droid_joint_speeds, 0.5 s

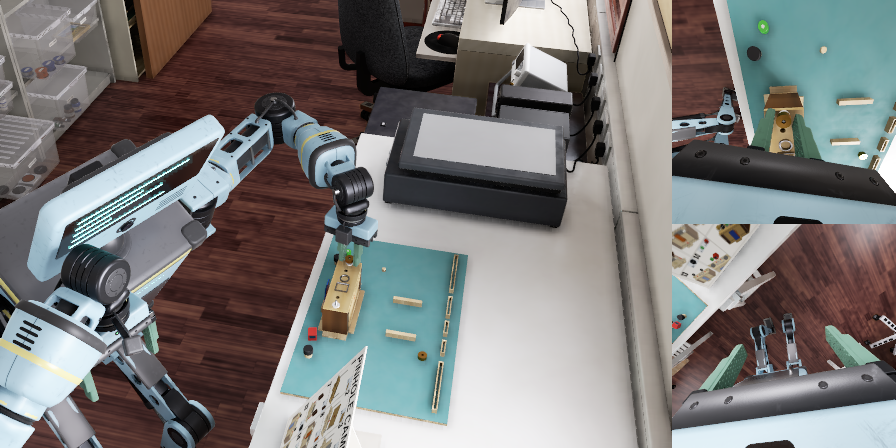R joints 140 31 -59 119 -55 115 -80, 340 -133 333, 0 0 -100, 0 -100 0, 110. L joints 103 105 -68 126 -85 88 -58, 325 491 112, 0 0 -100, 99 16 0, 26. Torso joints 301. Base. Camera 1047 -508 1257, -46 61 -65, 79 62 1

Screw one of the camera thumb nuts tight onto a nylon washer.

[0.00, 0.00, 0.00, 0.00, 0.00, 0.00, 0.00, 0.00, -0.05, 0.01, 0.03, 0.00, 0.00, -0.02, 2.09, 0.76, 0.001, 0.000, 0.000, 0.000]
